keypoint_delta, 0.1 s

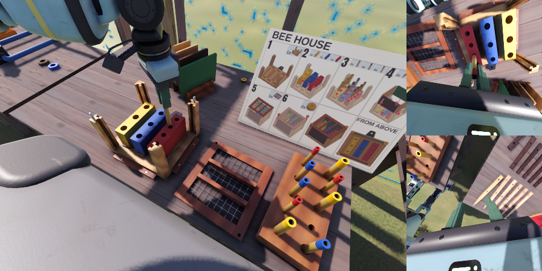R 475 178 26, 0 100 0, 96 0 27, 48. L -96 297 346, 0 100 0, -53 0 85, 11. Base. Head 29 52. Camera 480, 0 78 62, 100 0 0

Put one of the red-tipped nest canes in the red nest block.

L500506500502500496498500504 B500500500
